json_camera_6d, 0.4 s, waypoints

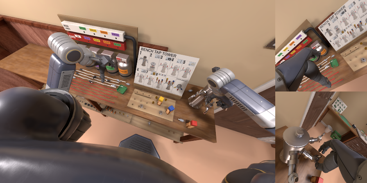R 458 67 552, 0 53 85, 97 21 -13, 39, tips 15 19 124, 24 73 126, 6 74 125, -10 40 66, -22 39 59. L -161 -104 506, 0 54 84, -33 80 -50, 96, tips 15 12 123, 21 -106 124, 4 -106 125, -13 -107 122, -28 -104 102. Base. Camera 1504, 0 -53 -85
{"right": {"position": [0.458, 0.067, 0.552], "rotation": [0.249, -0.822, 0.512, 0.968, 0.211, -0.133], "gripper": 0.039, "thumb": [0.015, 0.019, 0.124], "index": [0.024, 0.073, 0.126], "middle": [0.006, 0.074, 0.125], "ring": [-0.010, 0.040, 0.066], "little": [-0.022, 0.039, 0.059]}, "left": {"position": [-0.161, -0.104, 0.506], "rotation": [0.942, 0.282, -0.180, -0.335, 0.796, -0.504], "gripper": 0.096, "thumb": [0.015, 0.012, 0.123], "index": [0.021, -0.106, 0.124], "middle": [0.004, -0.106, 0.125], "ring": [-0.013, -0.107, 0.122], "little": [-0.028, -0.104, 0.102]}, "base": [0.000, 0.000, 0.000]}

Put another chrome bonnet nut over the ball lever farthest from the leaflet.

{"right": {"position": [0.429, 0.073, 0.480], "rotation": [-0.129, -0.842, 0.524, 0.992, -0.110, 0.066], "gripper": 0.039, "thumb": [0.015, 0.020, 0.124], "index": [0.024, 0.074, 0.126], "middle": [0.006, 0.074, 0.126], "ring": [-0.010, 0.040, 0.065], "little": [-0.021, 0.039, 0.060]}, "left": {"position": [-0.161, -0.104, 0.506], "rotation": [0.942, 0.282, -0.180, -0.335, 0.797, -0.503], "gripper": 0.096, "thumb": [0.015, 0.012, 0.123], "index": [0.021, -0.106, 0.124], "middle": [0.004, -0.106, 0.125], "ring": [-0.013, -0.107, 0.122], "little": [-0.028, -0.104, 0.102]}, "base": [0.000, -0.001, 0.000]}
